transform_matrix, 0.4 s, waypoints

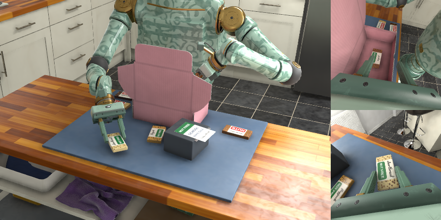R 683 5 47, 59 57 -57, 69 -72 1, 50. L 367 160 154, -2 -72 -69, -100 5 -1, 62. Base. Camera 1703 591 774, -82 -33 -47, -38 93 1
right matrix: 0.408 0.693 0.594 0.683 0.399 -0.720 0.567 0.005 0.821 0.005 -0.571 0.047; gripper: 0.050
left matrix: -0.042 -0.999 -0.023 0.367 -0.691 0.046 -0.722 0.160 0.722 -0.015 -0.692 0.154; gripper: 0.062
base: 0.000 0.000 0.000

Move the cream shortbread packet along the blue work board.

right matrix: 0.355 0.778 0.519 0.627 0.481 -0.628 0.612 -0.052 0.802 0.032 -0.597 0.102; gripper: 0.047
left matrix: -0.042 -0.999 -0.023 0.366 -0.691 0.046 -0.721 0.160 0.721 -0.015 -0.692 0.154
